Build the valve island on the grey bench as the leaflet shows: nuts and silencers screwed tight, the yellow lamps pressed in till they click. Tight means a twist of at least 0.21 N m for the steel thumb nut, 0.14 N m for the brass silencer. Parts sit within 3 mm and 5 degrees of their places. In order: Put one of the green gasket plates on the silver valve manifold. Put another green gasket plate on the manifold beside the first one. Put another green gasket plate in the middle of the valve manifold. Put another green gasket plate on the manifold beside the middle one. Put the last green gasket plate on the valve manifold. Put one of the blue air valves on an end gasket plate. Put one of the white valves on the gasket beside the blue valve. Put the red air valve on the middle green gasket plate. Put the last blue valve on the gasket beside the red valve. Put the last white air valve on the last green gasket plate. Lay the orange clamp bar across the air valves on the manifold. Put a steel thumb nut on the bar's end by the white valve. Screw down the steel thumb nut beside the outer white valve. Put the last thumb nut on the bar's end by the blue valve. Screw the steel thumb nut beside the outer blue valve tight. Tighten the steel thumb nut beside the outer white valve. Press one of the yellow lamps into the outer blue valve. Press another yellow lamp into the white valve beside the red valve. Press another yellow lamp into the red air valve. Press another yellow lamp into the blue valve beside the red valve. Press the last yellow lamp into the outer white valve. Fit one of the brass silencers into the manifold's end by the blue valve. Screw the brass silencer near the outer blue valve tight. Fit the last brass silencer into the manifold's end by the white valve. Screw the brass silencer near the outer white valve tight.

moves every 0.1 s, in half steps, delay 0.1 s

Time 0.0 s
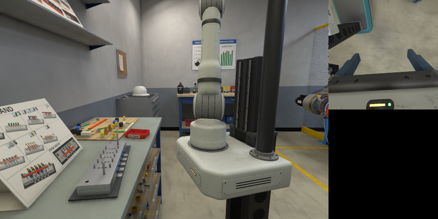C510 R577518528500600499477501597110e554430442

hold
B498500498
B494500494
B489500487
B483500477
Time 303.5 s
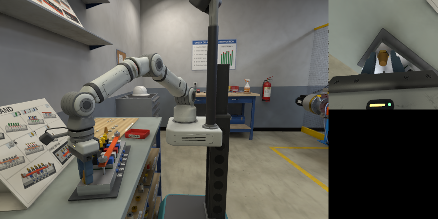C510 R445576370500600500420500561033e490486446

R501500502500388500500
R500498500500388500500
R500498500500388500500
R500500500500388500500
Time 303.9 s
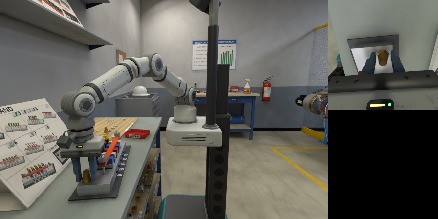C510 R445576370500600500402500482033e490486446

R500500500500412500492
R500500500498458501500
R500500500498490501500
R500498500500500500492
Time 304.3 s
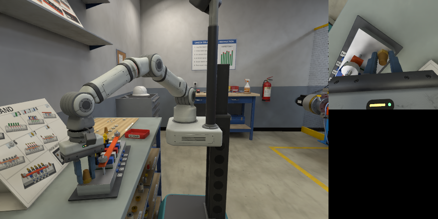C510 R445576370500600501429501430026e490486446

hold
R500500500500500500500
R500500500500524500500
R500500500500568500492
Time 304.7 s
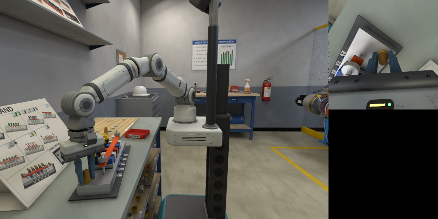C510 R445576370500600500430500429023e490486446

R500500500500600500500
R499500498500610500500
R499500498500610500500
R499500498500610500500
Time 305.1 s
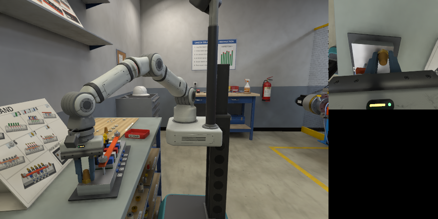C510 R445577370500600500401500485023e490486446

R499500498500612500500
R499500498502612499500
R499500498502610499500
R499500498500610500500
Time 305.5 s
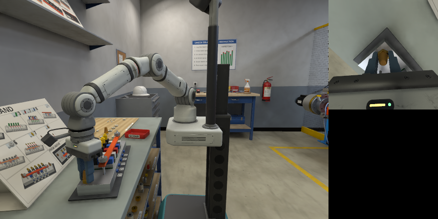C510 R446577370500600501422500562023e490486446

R499500498500610500500
R497500500500610500500
R497500500500612500500
R497500500501612502500
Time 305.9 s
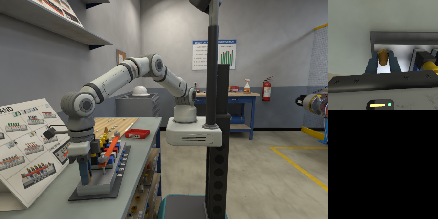C510 R446577370501600501482499598023e490486446

R497500500501586502500
R497500500498544501500
hold
hold
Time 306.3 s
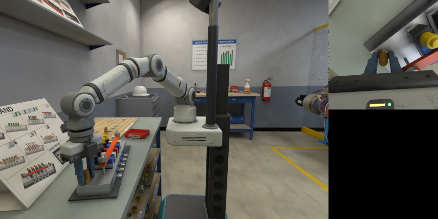C510 R445577370500600501549499587025e490486446

R502500499500502500509
hold
hold
hold
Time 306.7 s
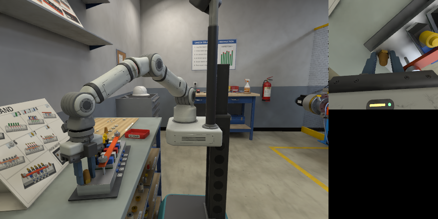C510 R445577370500600500550500587034e490486446

R500496500
R500476500
R498452501
R498432504500498500500
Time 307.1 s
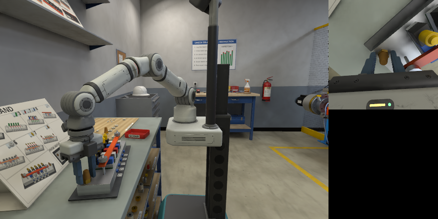C510 R445575370500600500550500586034e490485446

R499424511500494500500
R493426538500480500500
R484434570500466500500
R478456594500454500500
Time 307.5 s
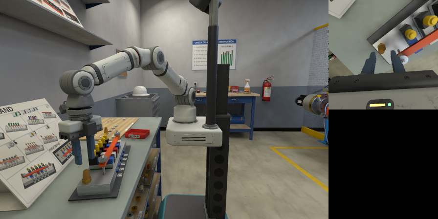C510 R445560374500600500544500590034e492476451

R478480605502448499500
R476498609503444500500
R474506610501444502500
R476510609500444500500
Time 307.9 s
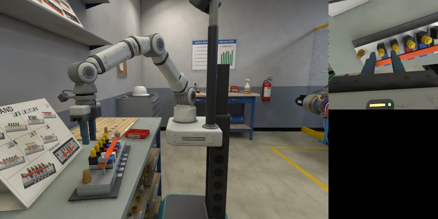C510 R440554392500600500514500599034e492461465

R476510609502446499500
R475510607502446499500
R475510607501444502500
R476510609501444502500
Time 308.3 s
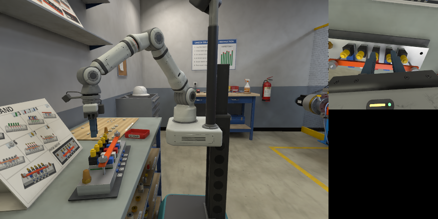C510 R434556419501600500468500595034e491452478

R476508609500444500500
R476510609502444499500
R475510607501444502500
R475510607501444502500
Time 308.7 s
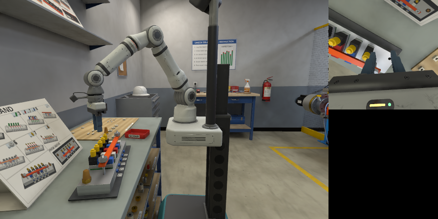C510 R428558442501600500432500573034e490447489

R476508609503444500500
R476510609502444499500
R476510606500446500500
R475510607501446502500
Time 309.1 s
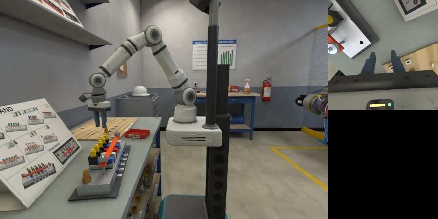C510 R422561466501600500408501539034e488444500

R476510609501444502500
R476510609500444500500
R475510605500444500500
R475514596503450500500
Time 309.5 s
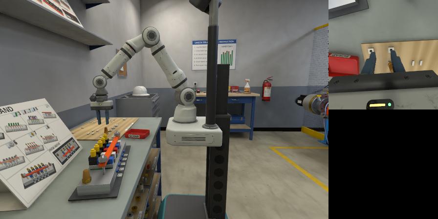C510 R417563489501600500400501499034e485444510

R480520584503456500500
R488526556501470502500
R494528529501484502500
R496518511
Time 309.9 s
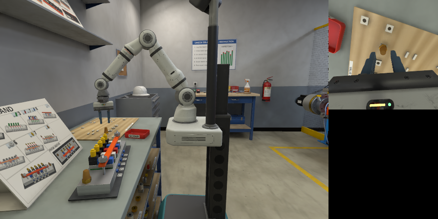C510 R413567507501600500405501468034e481445517

hold
R500500500500500500500
hold
hold
R502510499500490500500
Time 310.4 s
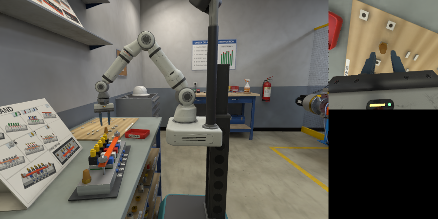C510 R412570508501600501406501465034e479446517

R502524499500482500500
R502534499500486500500
R500540500
R500538500
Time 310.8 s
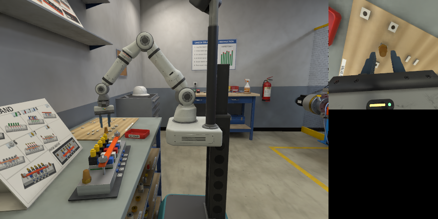C510 R412574508501600501410501457034e477448517

R500532500
R503524500
R503516500
R500508500
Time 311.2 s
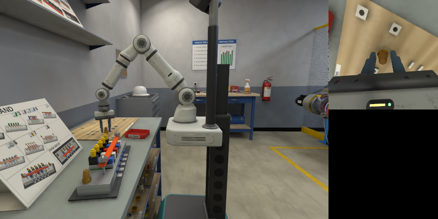C510 R412581508501600501410501457034e473452516

hold
hold
R500500500500500500477
hold
hold
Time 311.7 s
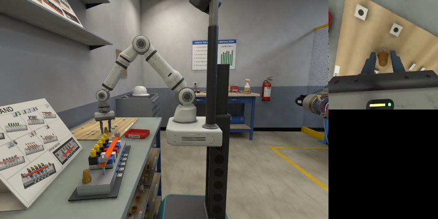C510 R412583508501600501410501457034e472452516

hold
hold
hold
R500498500
R500490500
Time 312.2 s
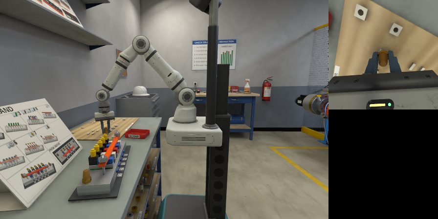C510 R412583508501600501410501457023e472452516

R500478500
R501468502
R501464502
R500464500
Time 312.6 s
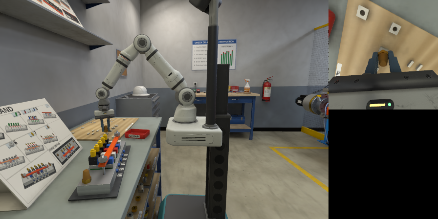C510 R412579508501600501410501457023e474450516

R502470499
R502482499
hold
hold
